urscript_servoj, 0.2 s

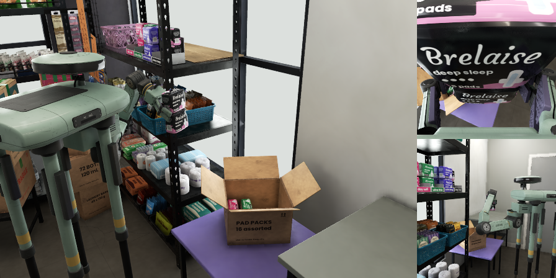R joints -33 84 27 136 61 75 -18, 405 -250 1168, -11 -88 -46, -99 12 -1, 86. Torso joints 603. Base. Camera -745 -1016 1641, 81 43 -40, 46 -89 -2
servoj([-0.5709, 1.4579, 0.4671, 2.3796, 1.0663, 1.3078, -0.3099])
rq_move(72)
set_torso([0.603])
set_base([0.000, 0.000, 0.0000])

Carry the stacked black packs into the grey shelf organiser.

servoj([-0.6628, 1.5000, 0.3792, 2.3245, 1.0208, 1.3684, -0.3412])
rq_move(75)
